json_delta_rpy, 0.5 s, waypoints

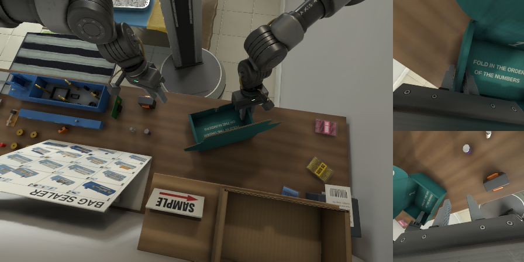R 494 -183 916, 25 18 -95, -63 -72 -30, 36. L 594 117 808, 34 1 -94, 3 -100 1, 20. Base. Camera 781 -104 1456, -26 3 -97, 23 97 -3

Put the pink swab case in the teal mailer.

{"right": {"position": {"x": -0.4, "y": 0.1, "z": -0.1}}, "left": {"position": {"x": 20.4, "y": 58.2, "z": 94.3}, "rotation": {"roll": -3.5, "pitch": 6.1, "yaw": 13.7}}}
